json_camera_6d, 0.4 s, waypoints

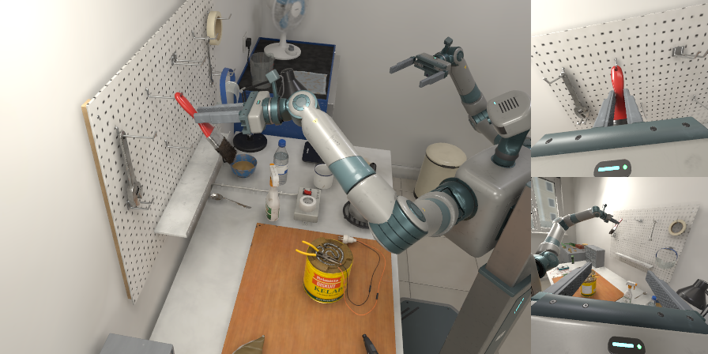R 522 -370 1706, -81 40 -43, -59 -50 63, 128. L -159 -154 1152, -97 2 25, 19 -60 78, 21. Camera 2052, 3 -78 -62
{"right": {"position": [0.522, -0.370, 1.706], "rotation": [-0.038, -0.767, -0.641, -0.591, -0.500, 0.633], "gripper": 0.128}, "left": {"position": [-0.159, -0.154, 1.152], "rotation": [-0.167, -0.802, -0.573, 0.191, -0.596, 0.780], "gripper": 0.021}}

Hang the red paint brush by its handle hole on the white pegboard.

{"right": {"position": [0.522, -0.370, 1.706], "rotation": [-0.037, -0.767, -0.641, -0.590, -0.501, 0.633], "gripper": 0.128}, "left": {"position": [-0.174, -0.145, 1.163], "rotation": [0.081, -0.784, -0.616, 0.184, -0.596, 0.782], "gripper": 0.000}}
